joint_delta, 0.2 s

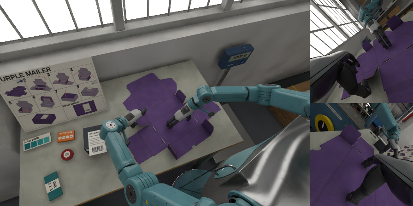R joints 46 25 -67 89 63 -52 -29, 425 -14 15, 2 2 -100, 19 98 3, 96, tips 17 -8 122, 21 106 124, 4 107 125. L joints 44 21 -27 50 93 -69 -87, 551 153 40, 10 -38 -92, -22 89 -40, 28, tips 16 -17 106, 16 -77 107, 6 -43 74. Torso joints 350. Base. Camera 194 362 881, 40 -34 -85, -58 -81 5

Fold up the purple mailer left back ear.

R500493494481499497493499t497501500i500501500m499506500 L494500494548490509547499t503499499i500500500m500500500 B500500500
